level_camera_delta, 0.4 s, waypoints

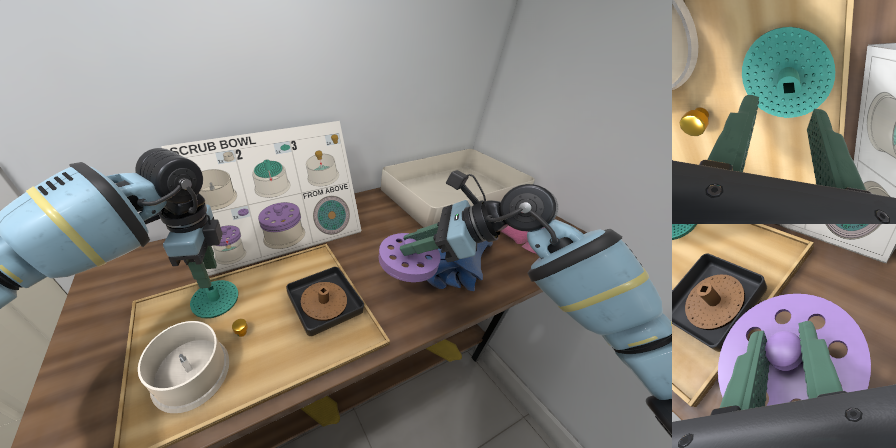R 145 373 428, -72 62 31, 39 -1 92, 24. L -250 410 387, 0 100 0, -12 0 99, 40. Base. Camera 1302, 0 60 80, 100 0 0

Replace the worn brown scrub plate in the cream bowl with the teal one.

R500500500500500500477 L495505501500500500500 B500500500
